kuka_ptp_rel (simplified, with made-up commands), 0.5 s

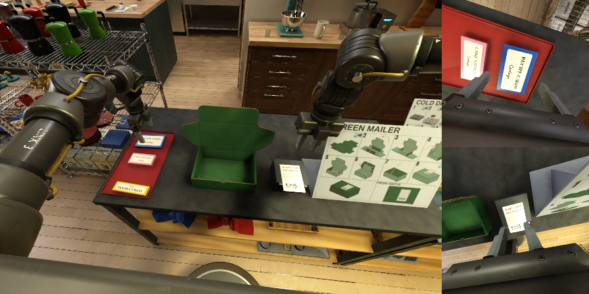R joints 113 29 -117 105 -70 15 -16, 520 -230 221, 0 0 -100, 0 -100 0, 35. L joints 88 20 -127 30 -67 31 20, 670 409 79, 0 0 -100, 100 4 0, 103. Torso joints 764. Base. Camera 126 7 656, 64 6 -76, 10 -100 0

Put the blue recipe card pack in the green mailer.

R: PTP_REL {A1 -0.02, A2 -0.02, A3 -0.02, A4 -0.06, A5 0.01, A6 0.01, A7 -0.04}
L: PTP_REL {A1 -6.25, A2 -3.69, A3 -6.48, A4 -7.57, A5 7.45, A6 6.11, A7 2.39}
L: GRIP(99.3)
SET_base({forward 0.4, left 0.0, turn_left -0.01})
